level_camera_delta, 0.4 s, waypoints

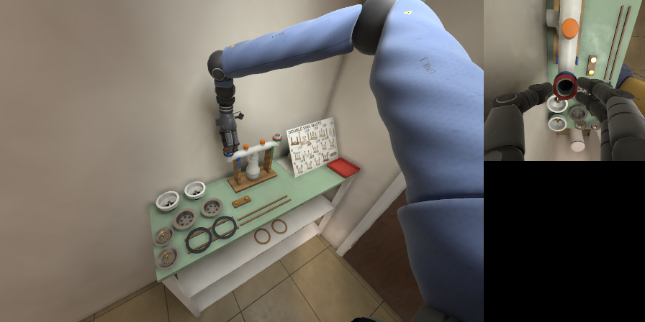R -69 434 662, -2 100 -1, 48 0 -88, 42, tips 0 -33 176, 15 32 178, -15 32 178. Base. Head -8 38. Camera 719, 0 62 78, 100 0 0

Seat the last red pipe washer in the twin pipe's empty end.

R500500500500500500507t500495500i500505500m500505500 B500500500 E501500
